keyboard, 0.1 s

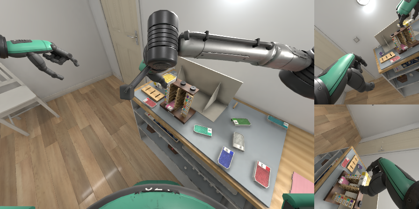R 5 231 325, 39 85 36, -67 -1 75, 29, tips 15 15 124, 15 72 125, 6 45 63, -10 42 56, -22 42 51. L -341 205 367, 23 94 26, -61 35 -72, 38, tips 15 -10 124, 15 -83 125, 6 -44 74, -10 -40 66, -22 -39 59. Base. Head 0 45. Camera 539, 0 74 67, 100 0 0

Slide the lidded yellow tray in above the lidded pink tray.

R> a3 f23 w5 x15 L> x1
